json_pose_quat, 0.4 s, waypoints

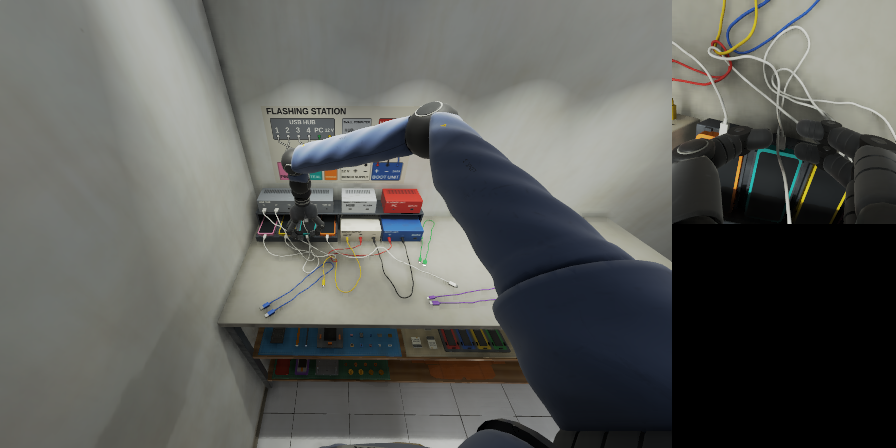R 874 3 73, -1 0 -100, -3 100 0, 26, tips 0 -25 159, 15 23 160, -15 24 160. Base. Camera 143 -16 753, 75 -11 -65, -15 -99 0
{"arm": {"position": [0.874, 0.003, 0.073], "rotation": [0.003, 0.016, -1.000, 0.001], "gripper": 0.026, "thumb": [0.000, -0.025, 0.159], "index": [0.015, 0.023, 0.160], "middle": [-0.015, 0.024, 0.160]}, "base": [0.000, 0.000, 0.000]}

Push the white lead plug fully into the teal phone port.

{"arm": {"position": [0.874, 0.004, 0.069], "rotation": [0.000, 0.019, -1.000, 0.001], "middle": [-0.015, 0.023, 0.160]}}
